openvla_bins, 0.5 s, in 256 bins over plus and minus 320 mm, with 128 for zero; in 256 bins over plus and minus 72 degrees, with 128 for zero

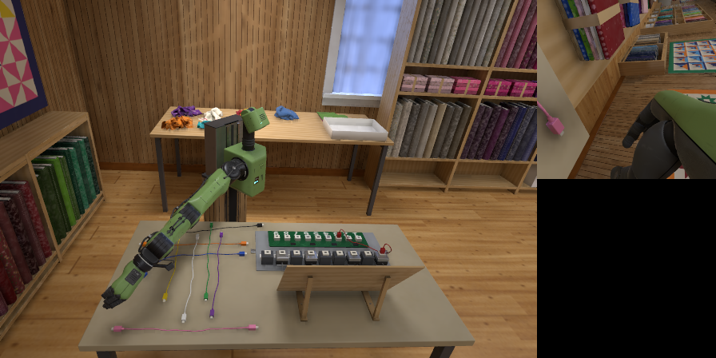R -496 376 1013, -79 53 32, -5 47 -88, 15, tips 15 26 124, 15 68 125, 7 44 74, -10 40 66. Base. Camera 1801, 6 -88 -47

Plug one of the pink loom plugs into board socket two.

127 131 130 128 128 128 39 128 128 128 128 128 128 128 128 128 128 128 128 128 128 128
